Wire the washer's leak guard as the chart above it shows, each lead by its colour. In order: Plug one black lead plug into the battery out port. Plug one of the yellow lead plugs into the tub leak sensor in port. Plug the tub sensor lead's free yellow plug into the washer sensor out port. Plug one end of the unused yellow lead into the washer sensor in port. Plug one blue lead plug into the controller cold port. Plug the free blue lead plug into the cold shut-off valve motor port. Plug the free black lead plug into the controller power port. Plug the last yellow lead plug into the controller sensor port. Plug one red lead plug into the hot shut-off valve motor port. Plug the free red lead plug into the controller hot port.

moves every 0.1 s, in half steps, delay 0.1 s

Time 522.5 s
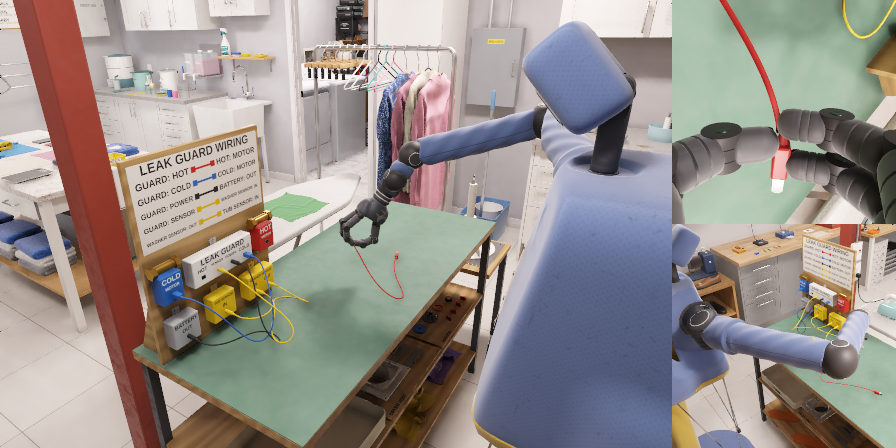C524 R511677603441580490423440479001t500485659i515505659m485512659e665578607

R442464424482464547500e512542499
R439466423479466547500e491542504
R440466425477466543500e472538509
R440466428475466542500e453536513
R440468428473468541500e436544513
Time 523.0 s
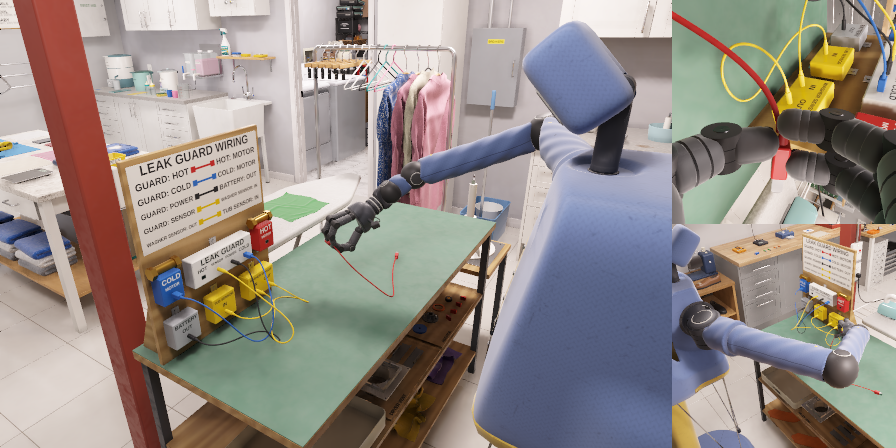C524 R492666580423543452464410476001t500485659i515505659m485512659e662589608

R441470429470468538500
R441470429469468536500
R439470430470470533500
R442476441471474528500
R445482456474478523500
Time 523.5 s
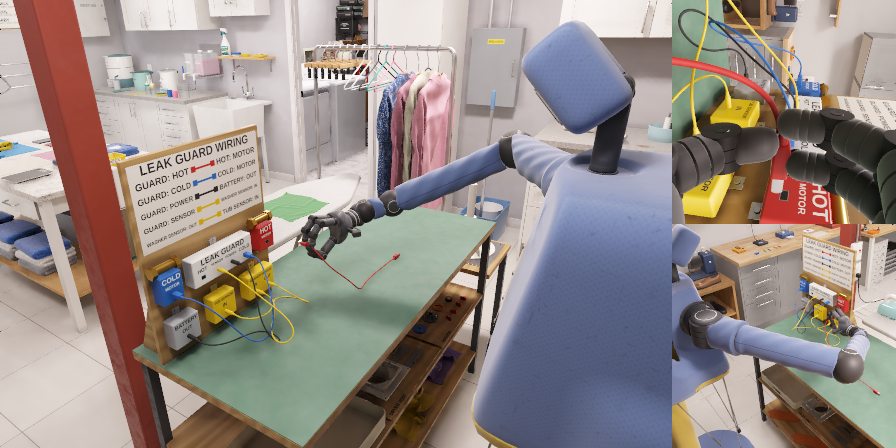C524 R476657562433504426496400497001t500485659i515505659m485512659e640605610

R445494477483486517500e418572491
R447502498488492511500e427556490
R455506512e442542490
R464508518
R476508514
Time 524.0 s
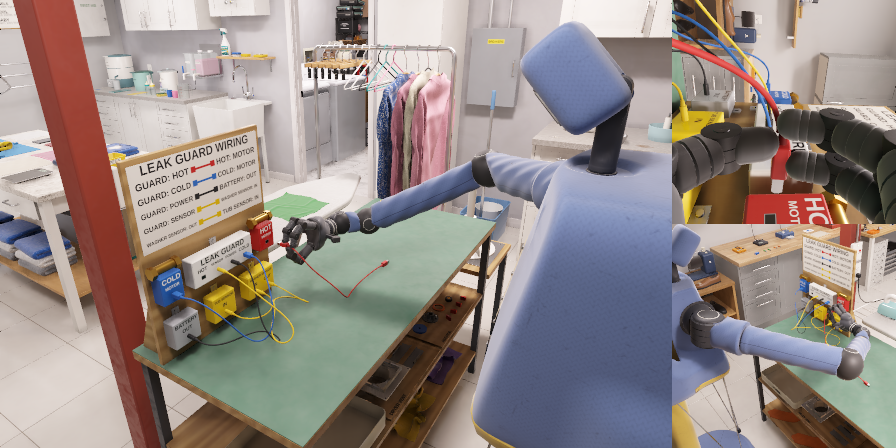C524 R463658562440492421504400507001t500485659i515505659m485512659e623617608

R483504507
hold
R499498498501500502500
hold
hold
R494498499503498505500
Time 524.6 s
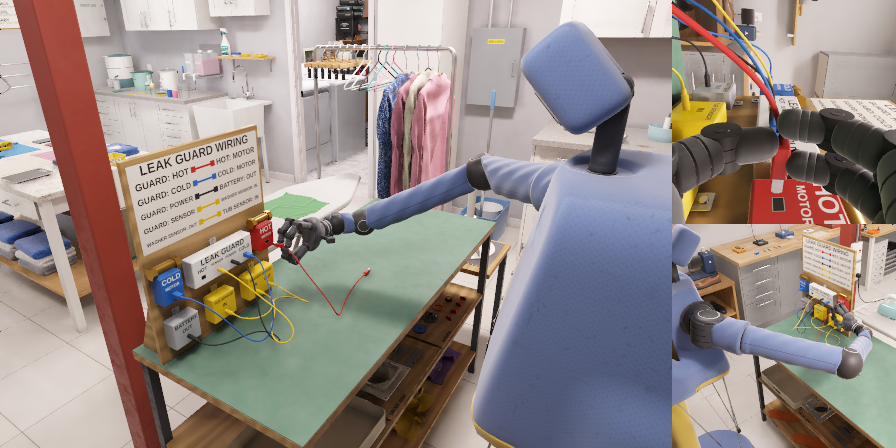C524 R460658563440491421504400507001t500485659i515505659m485512659e620618607

R490498502506496508500
R486498505505494507500
R487496506503496505500
R486496508503498505500
R486496505
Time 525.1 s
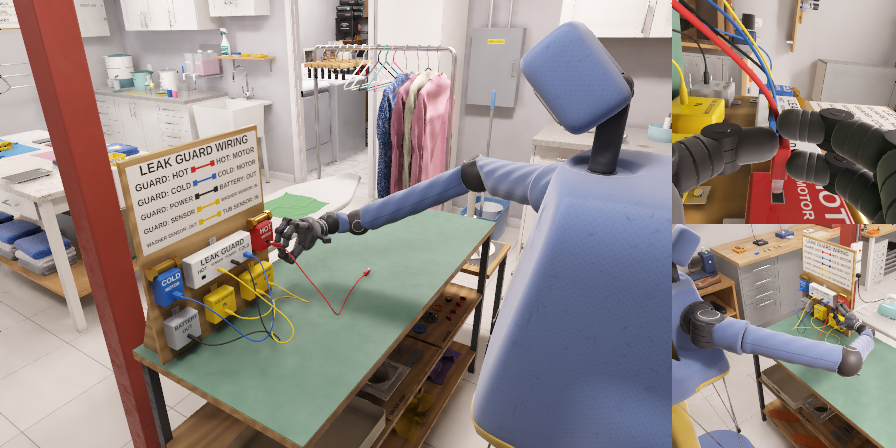C524 R457659565443491418509401505001t500485659i515505659m485512659e615620606

R490496502
R494496502
hold
hold
R500498497
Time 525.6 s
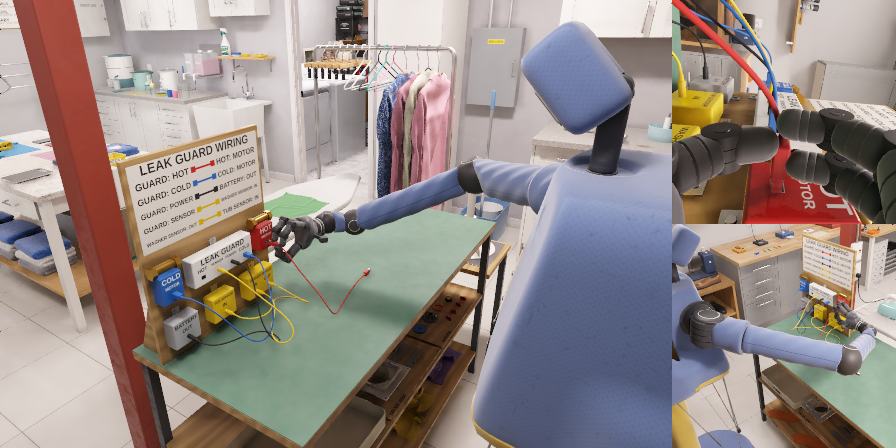C524 R456659566443491418510401504001t500485659i515505659m485512659e613620606

R504496495
R503496491
R500494490
R497494495
R493496500
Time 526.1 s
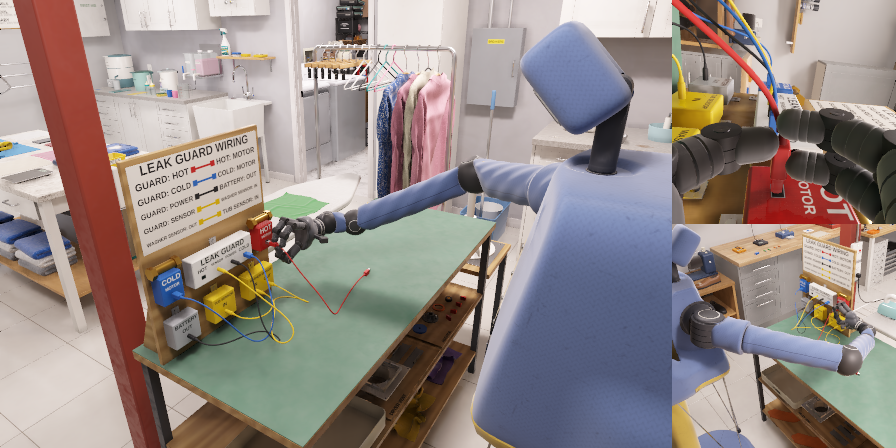C524 R456658565443491418510401504001t500485659i515505659m485512659e613620606

R491498501
R492498503
R496498501t500527479m500478486
hold
hold
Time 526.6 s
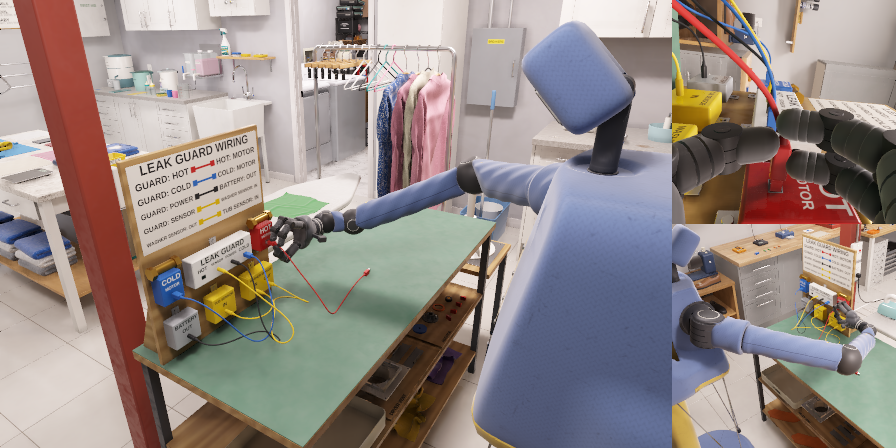C524 R454658566443491418510401504000t500485659i515504660m485512660e612620606

R495500503
R495500506
R491498509
R490498507
R492498506
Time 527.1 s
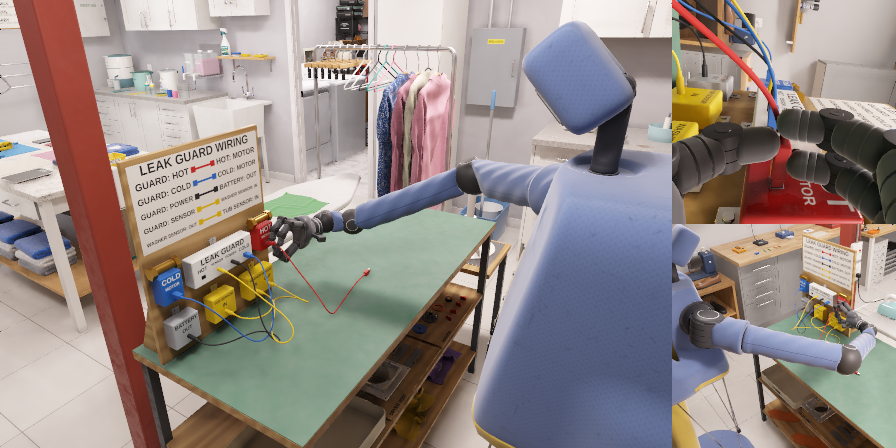C524 R454658566444491418509401504000t500486660i515505660m485512660e611621606

hold
hold
R491498511
R489498515
R487498516
R484498519
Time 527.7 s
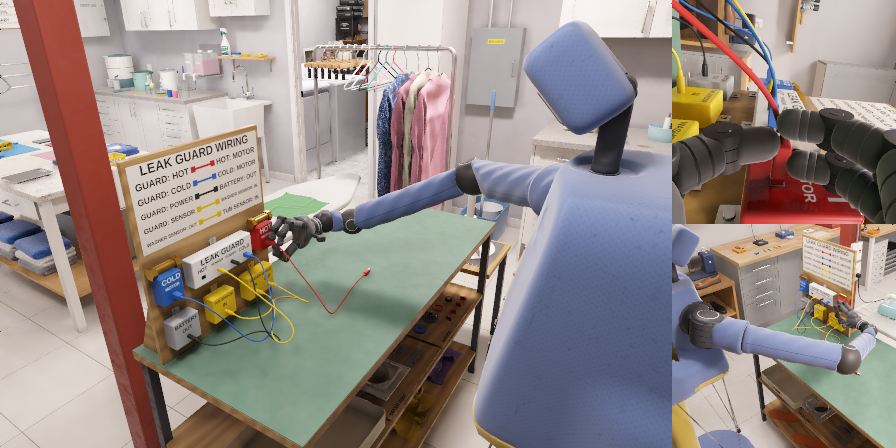C524 R454658567444491418509401504000t500486660i515505660m485512660e610622605

hold
hold
hold
R492496506
R497496502
R499496498
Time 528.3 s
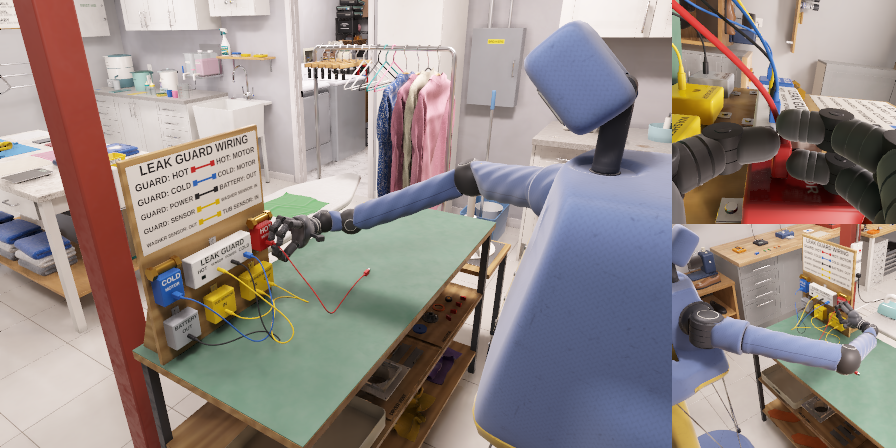C524 R453659568444491418510401504000t500486660i515504659m485513661e610622605

R502498496
Re497502500
hold
hold
hold
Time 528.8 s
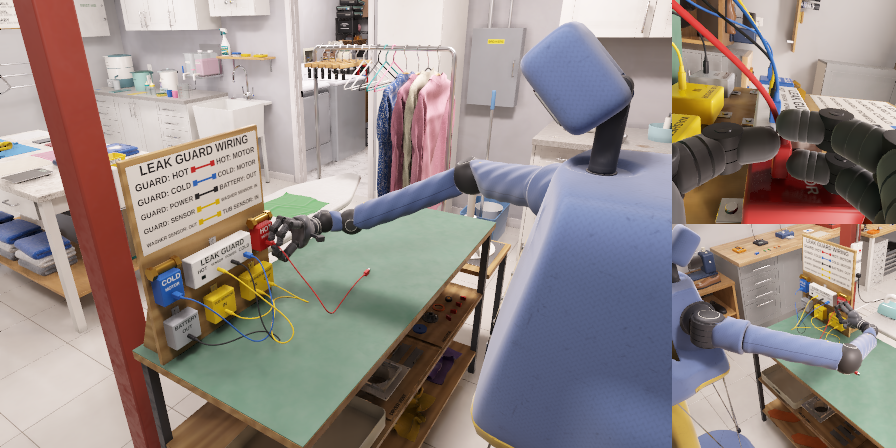C524 R453659568444491418510401504000t500486660i515504659m485513661e610621606

Rt500525482i500482489m500479487
R502496496500500500500t500511492i500497496m500492494
Rt500495497i500514500m500506498
Rt500488500i500519501m500512499
Rt500487501i500520501m500513500
Rt500490501i500513502
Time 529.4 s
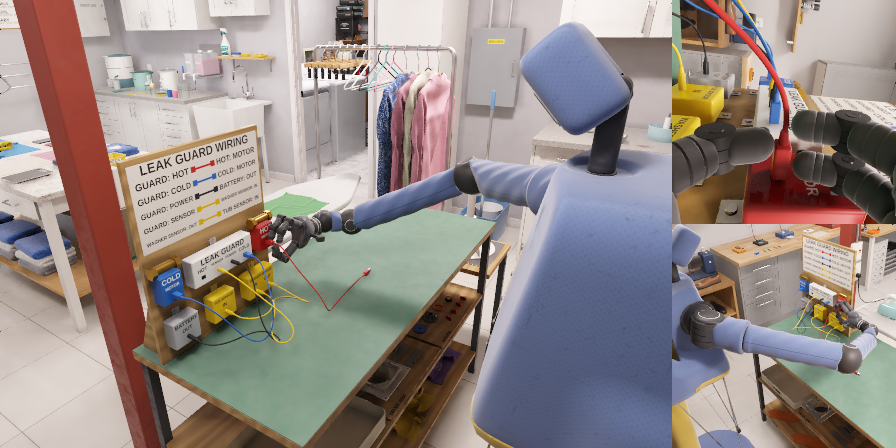C524 R453658568444491418510401504022t500476659i515520660m485522660e611620606

Rt500497500i500505501m500503501
R499498496i500499500
Rt500501500m500499500
Ri500499500
hold
hold
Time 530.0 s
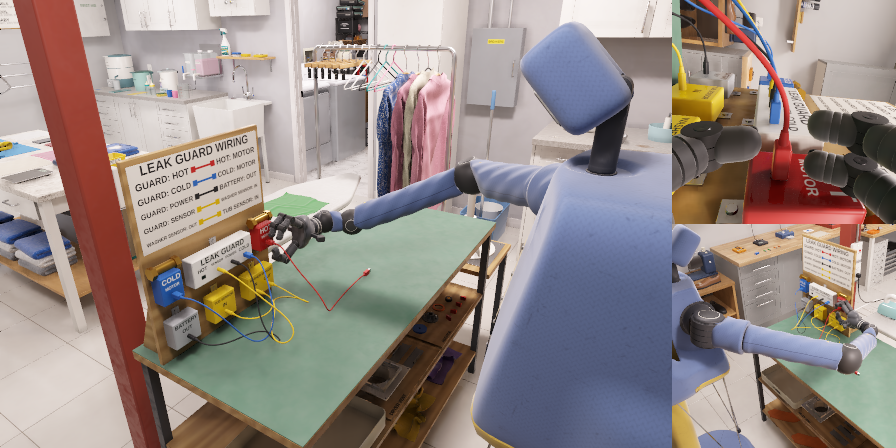C524 R453659568444491418510401504029t500473659i515525660m485525660e611621606

R503498500
R508498504
R519496506502500499500
R531494505505500497500
R544490496511502492500
R555482484518502487500
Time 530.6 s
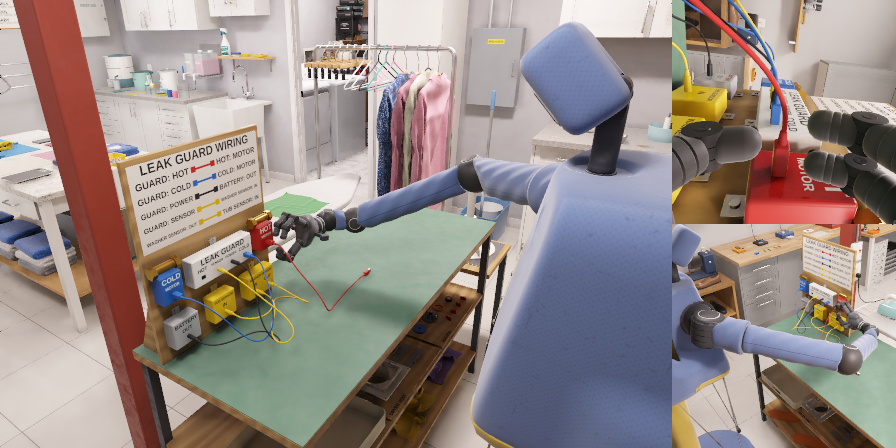C524 R458659569443494418508400502029t500474659i515525660m485525660e617615608

R565478471525504483500e574404519
R572478464530506477500e590408513
R572486474532516473500e598424507
R568496492535526470500e599430499
R565508513535538463500e595434492
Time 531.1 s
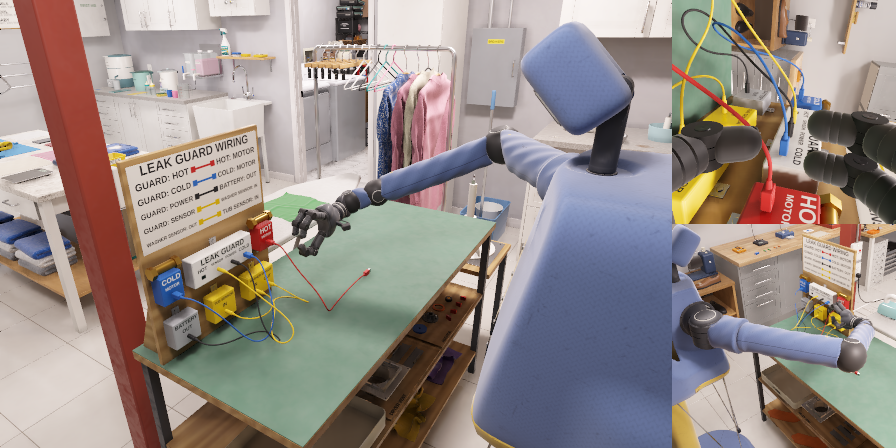C524 R476656564436525427487403478029t500474659i515525660m485525660e643592610

R562518533533550457500e582438489
R560526544532558451500e564448490
R560528551528564446500e531452493
R559530554522568443500e489444495
R555532554515568441500e444436500
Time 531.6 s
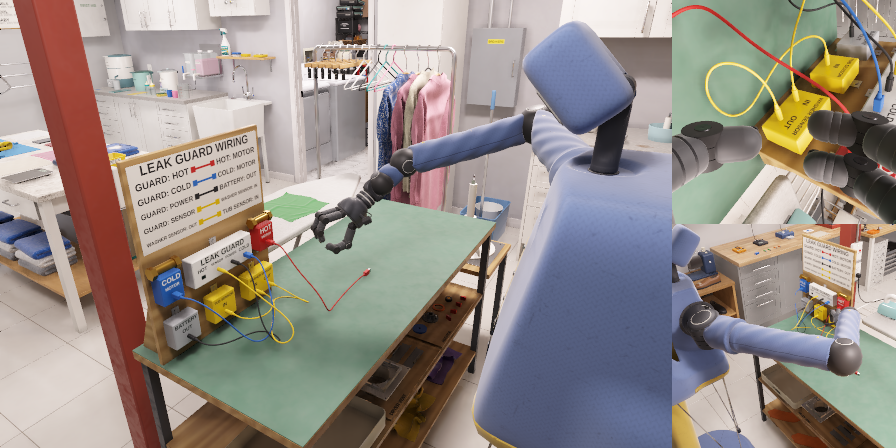C524 R494664576432569476435428475029t500474659i515525660m485525660e657577608

R553532555508568438500e411434501
R550530558502566440500e388434497
R551534559495560445500e392450495
R553536558490554451500e406468495
R551538555490546461500
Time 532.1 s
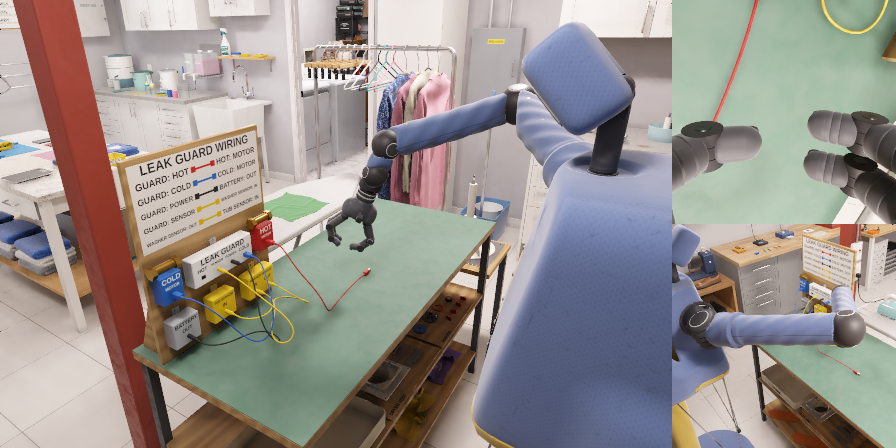C524 R510675594472596507407471523029t500474659i515525660m485525660e635563607

R551540555490536468500
R547540550490528475500
R540536543490522482500e481512501
R532528531494516487500e486508500
R519514521497510492500e490514502
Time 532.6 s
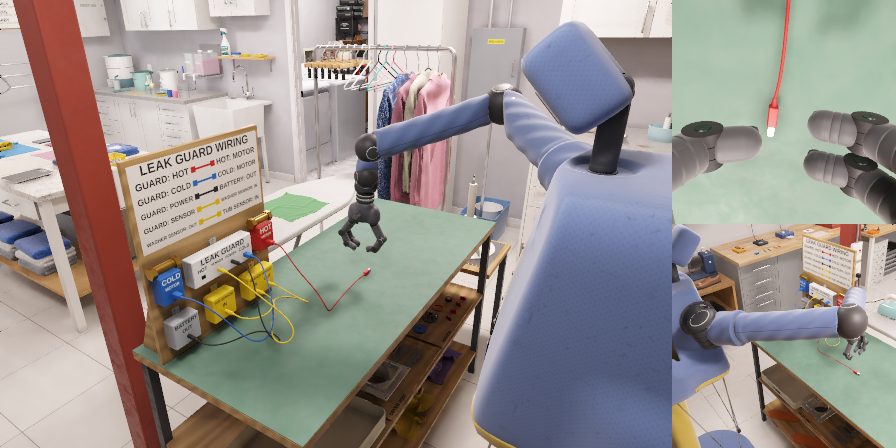C524 R524686608497600501414497551029t500474659i515525660m485525660e629565608

R511508509499506496500e491508501
Re493506500
R500498497
R500496497500500500500
hold
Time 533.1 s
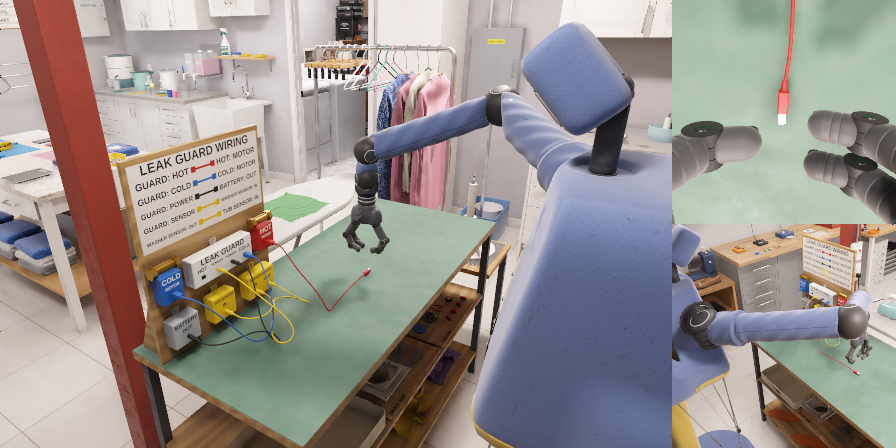C524 R526688611500600500416500554029t500474659i515525660m485525660e628566608

R499502496503500498500i500499500m500499500
R498512494508500494500t500506497i500495498m500495498
R495532489515498490500t500503500i500496500m500497500
R494554485526498484500t500506497i500495498m500495498
R494564485531498481500t500512494i500490495m500489495e396510487
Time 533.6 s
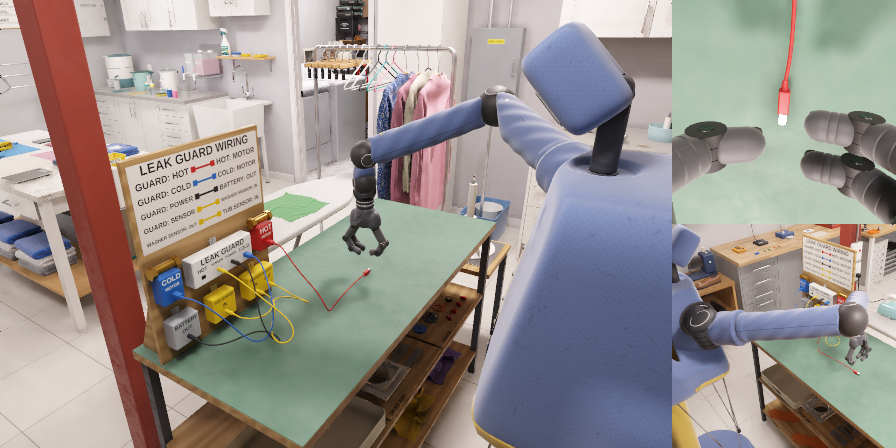C524 R526692610504600506416500554022t500477657i515522659m485522659e622567607

R494562485529498482500t500501500i500498500m500498500
R496550488522498487500t500505498i500494498m500495498
R501536494514498492500t500494504i500505503m500505503
R503524498
R503518498502500499500t500495503
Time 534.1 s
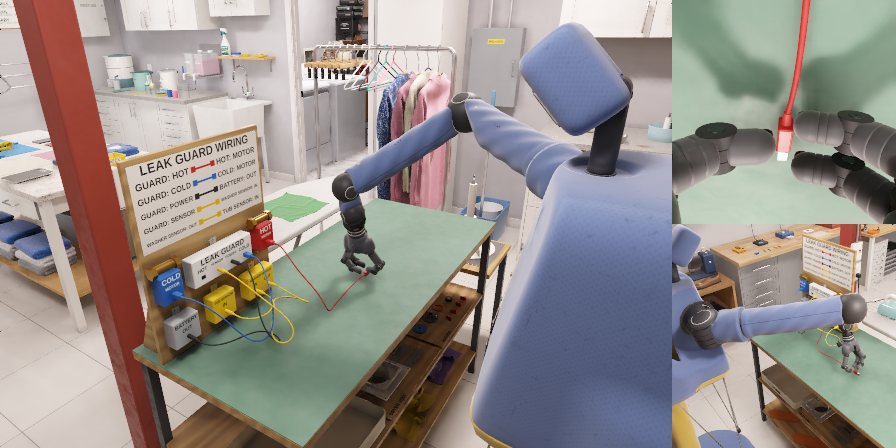C524 R525708608518594528415500552013t500482656i515517658m485517658e600571604

R500512497
R499508498i500501501m500501501
Ri500502502
R502504496i500503503
Ri500504504
